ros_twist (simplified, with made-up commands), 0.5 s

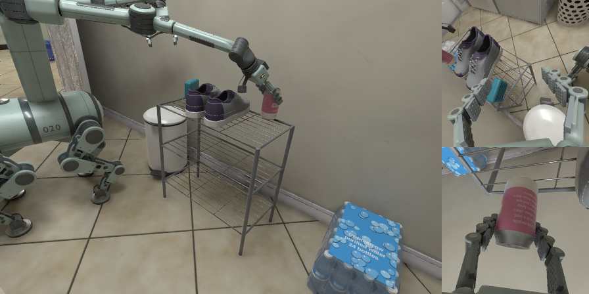R 748 -693 630, 69 -16 -71, 23 97 0, 63. L 534 -226 770, -29 -63 -72, -83 54 -14, 94. Camera 4 -1240 916, 58 64 -50, 77 -64 6

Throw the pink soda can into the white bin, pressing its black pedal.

right_twist: {linear: {x: -0.011, y: 0.101, z: 0.149}, angular: {x: 0.09, y: -0.02, z: 0.13}}
right_gripper: {position: 0.059}
left_twist: {linear: {x: 0.059, y: -0.071, z: -0.007}, angular: {x: -0.22, y: 0.27, z: 0.40}}
left_gripper: {position: 0.094}
